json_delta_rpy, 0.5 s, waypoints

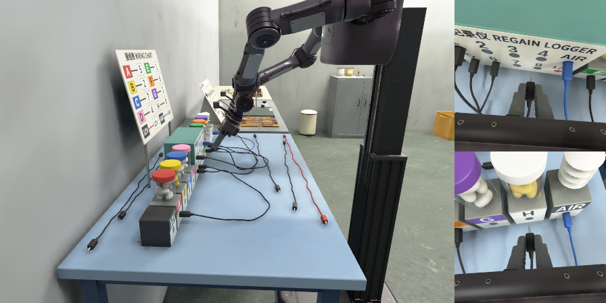R 535 -394 87, 55 -3 -84, -5 -100 0, 13. L 532 -31 96, 54 3 -84, 6 -100 0, 13. Base. Camera 407 1150 462, 6 -95 -31, -100 -6 0

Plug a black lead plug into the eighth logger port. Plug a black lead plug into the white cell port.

{"right": {"position": {"x": 15.9, "y": -3.3, "z": -41.8}, "rotation": {"roll": 0.0, "pitch": 0.1, "yaw": 3.2}, "grip": 0.00}, "left": {"position": {"x": 15.9, "y": -13.3, "z": -46.5}, "rotation": {"roll": -0.3, "pitch": -0.3, "yaw": -3.1}, "grip": 0.00}, "base": {"forward": -0.1, "left": 0.0, "turn_left": 0.0}}
